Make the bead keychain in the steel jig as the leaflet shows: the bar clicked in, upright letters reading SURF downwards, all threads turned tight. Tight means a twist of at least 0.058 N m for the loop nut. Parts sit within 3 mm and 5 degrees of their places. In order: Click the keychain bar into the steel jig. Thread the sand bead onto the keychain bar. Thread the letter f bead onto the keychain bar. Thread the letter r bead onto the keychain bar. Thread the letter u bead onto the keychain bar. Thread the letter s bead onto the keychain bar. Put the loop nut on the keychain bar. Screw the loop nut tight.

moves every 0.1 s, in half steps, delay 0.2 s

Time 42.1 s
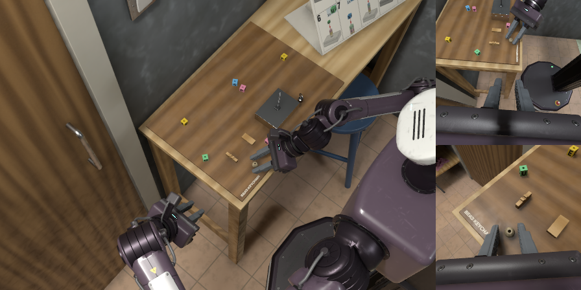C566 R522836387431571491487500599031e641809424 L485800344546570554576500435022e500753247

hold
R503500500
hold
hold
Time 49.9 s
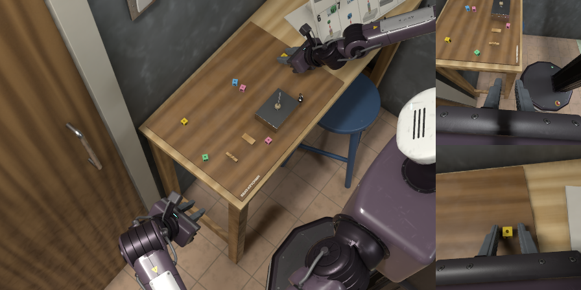C566 R548836480445569547565500576031e655750453 L486800344546570554576500435022e500753247

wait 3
R500500497500500500481
hold
R500498500
hold
hold
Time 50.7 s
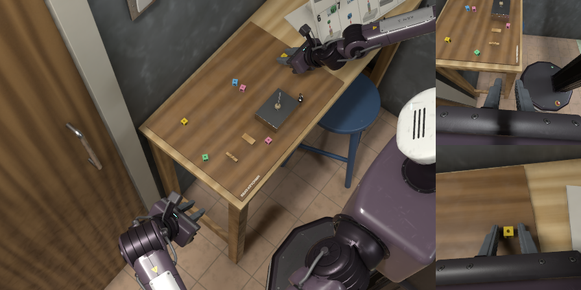C566 R548836480445569547565500576024e654750453 L486800344546570554576500435022e500753247

hold
R503494498
R503478498500500500496
R500462493
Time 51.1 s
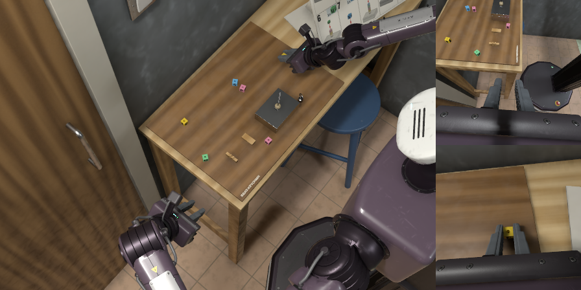C566 R548836480445569547565500576016e654750453 L486800344546570554576500435022e500753247

R497450475
R493444456
R490446438
R487448425
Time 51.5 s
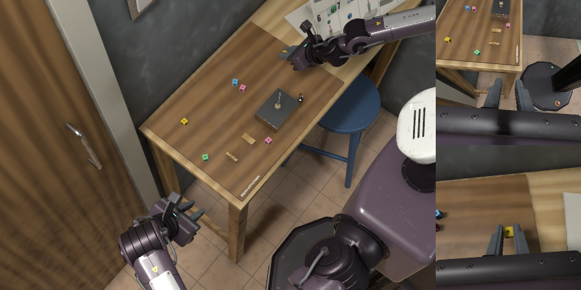C566 R547826474445569547565500576016e657748452 L486800344546570554576500435022e500753247

R487450421e464480512
R485450422e449476518
R485450422e434474518
R487450421e419468517
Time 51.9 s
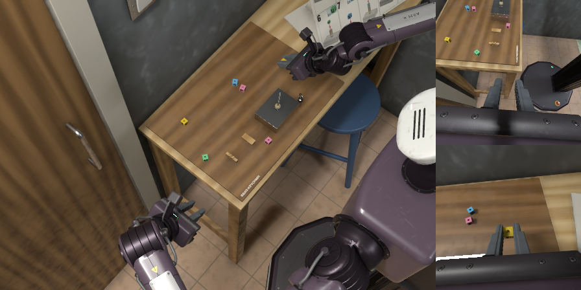C566 R544814457444569547565500576016e651744454 L486800344546570554576500435022e500753247

R485450422e407460511
R486452426e402454505
R490458435e408448496
R491468447e422440488
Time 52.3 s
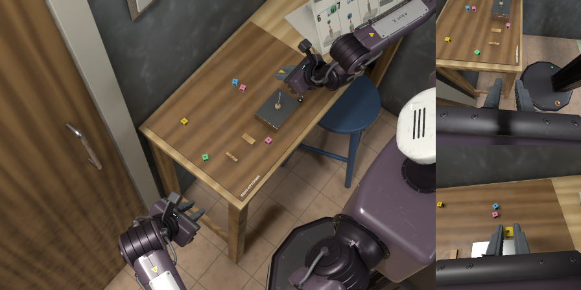C566 R540804440444569547564500576016e633736456 L486800344546570554576500435022e500753247

R496492464e441456487
R499510481e464480492
R501510492e486492498
hold
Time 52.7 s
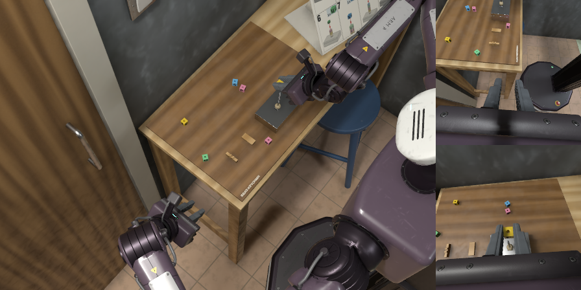C566 R539801432445569547565500576016e619727454 L485800344546570554576500435022e500753247

R503498500500498500500
hold
hold
R508508494
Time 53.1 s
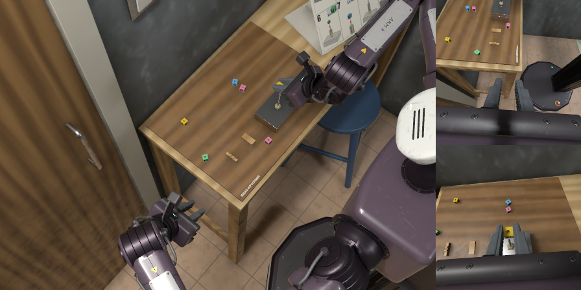C566 R539801432444569547564500577016e619727454 L486800344546570554576500435022e500753247

R510518490e486500498
R510520493e486492495
R505516496e493492498
R503516498e496502501
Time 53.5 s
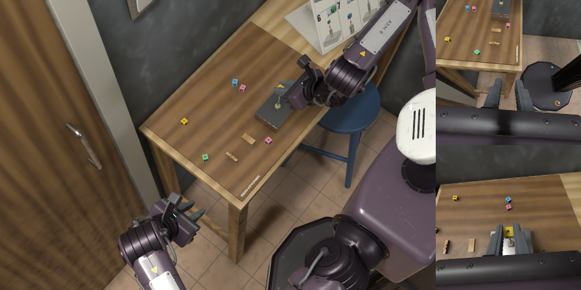C566 R540805431444569547564500577016e617726453 L485800344546570554576500435022e500753247

R503520500e494510502
R503532500e491518504
R503544500e490530507
R502550499e494544509
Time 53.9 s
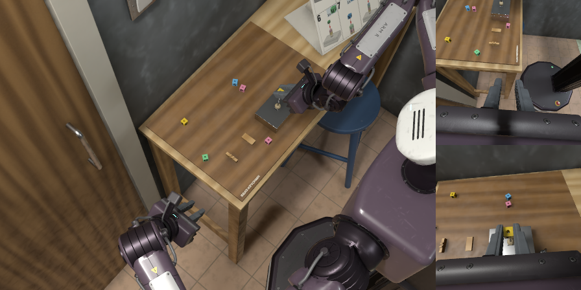C566 R540810430445569547564500577016e615728453 L486800344546570554576500435022e500753247

R504552499e499542508
R504544499
R503530498500500500510
R503516498500500500508
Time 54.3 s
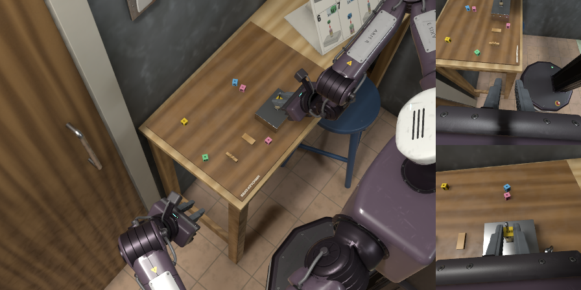C566 R540821431444569547564500577016e614736455 L486800344546570554576500435022e500753247

hold
hold
R503498500
hold
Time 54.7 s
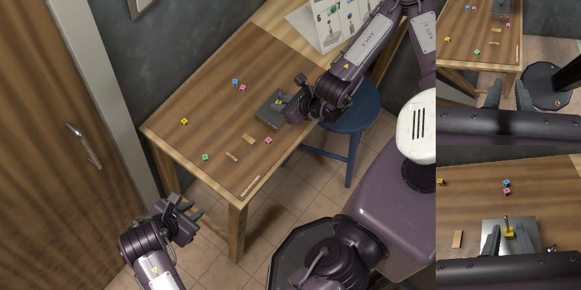C566 R540823430445569547564500577026e613737455 L486800344546570554576500435022e500753247

hold
hold
hold
hold
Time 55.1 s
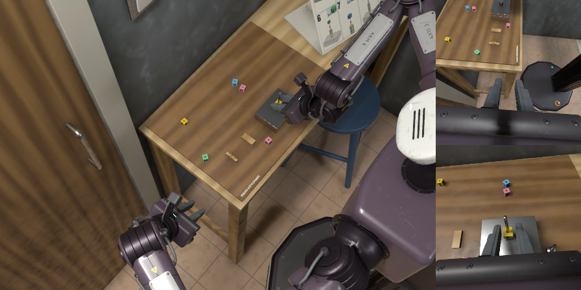C566 R540823431445569547564500577024e614737455 L485800344546570554576500435022e500753247

R513488488
R524478472
R524478455500502500500e427474474
R518486440499504498500e373450442
R501498437499506498500e355436410
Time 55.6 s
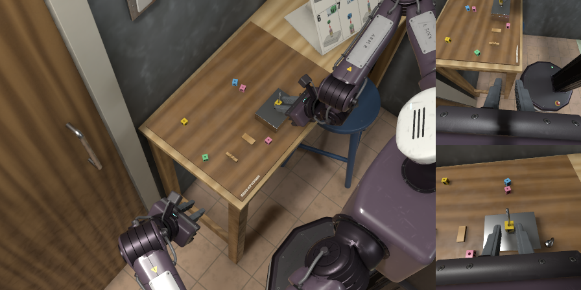C566 R544820425445569546564501577024e606734452 L486800344546571554576500435022e500753247

R486510441499510498500e366444395
R483516443499510496500e391462392
R486518443498508497500e417476397
R487516448499508498500e438480412
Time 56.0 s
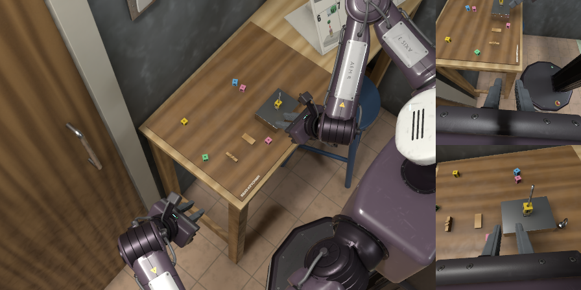C566 R541822411449571548568500573024e577723431 L485800344546570554576500435022e500753247

R490512460499506498500e460484428
R494510472e478486449
R498504487e491492477
Re499498498
